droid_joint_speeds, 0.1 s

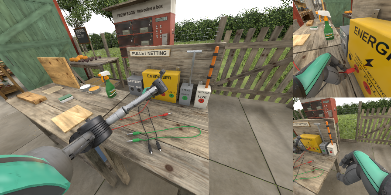R joints 50 65 -10 113 -89 73 -135, 519 -227 247, -2 65 -76, 100 3 0, 23, tips 15 28 124, 21 66 126, 4 66 125, -12 66 122, -28 68 109. L joints 66 30 -45 82 5 -99 125, 693 294 63, 56 0 -83, 1 -100 1, 0, tips 16 -36 125, 22 -52 126, 7 -44 68, -10 -40 61, -21 -40 55. Torso joints 173. Base. Head 27 23. Camera 177 42 436, 72 42 -55, 44 -89 -10

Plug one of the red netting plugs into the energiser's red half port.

[-0.02, 0.02, 0.02, 0.02, 0.01, -0.01, 0.01, 0.77, 0.000, 0.000, 0.000, 0.000, 0.000, 0.000, 0.000, 0.000, 0.000, 0.000, 0.000, 0.000, 0.000, 0.000, 0.000, 0.08, -0.09, 0.00, -0.18, -0.02, 0.08, -0.03, 1.00, 0.000, 0.000, 0.000, 0.000, 0.000, 0.000, 0.000, 0.000, 0.000, 0.000, 0.000, 0.000, 0.000, 0.000, 0.000, 0.000, 0.000, 0.000, 0.00, 0.00, 0.00]
